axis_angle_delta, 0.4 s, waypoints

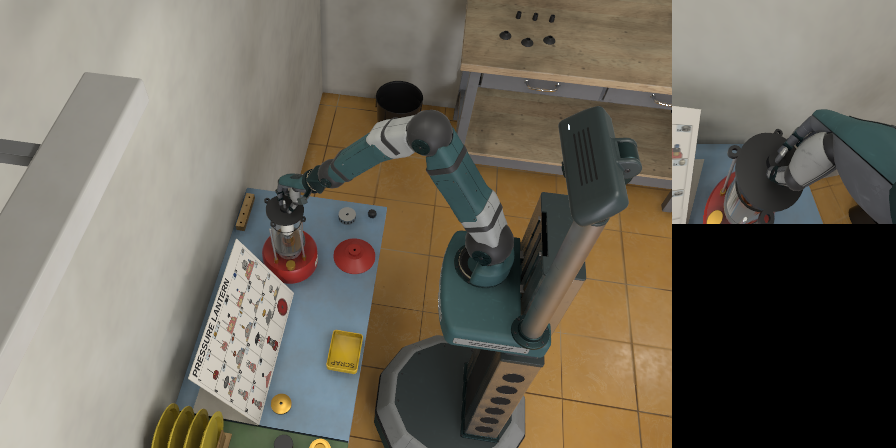R 608 -154 294, 20 19 -96, 79 -61 5, 11, tips 15 28 124, 15 64 125, 7 44 63. Base. Camera 280 920 1763, 10 -57 -81, -99 -16 0

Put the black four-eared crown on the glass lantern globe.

position: -0.2 0.0 -1.4; rotation: 0.59 -0.33 -0.74 14.5; gripper: 0.0; thumb: 0.2 1.5 -0.5; index: 0.2 -1.5 -0.5; middle: 0.0 0.0 0.0
base: 0.0 0.0 0.0
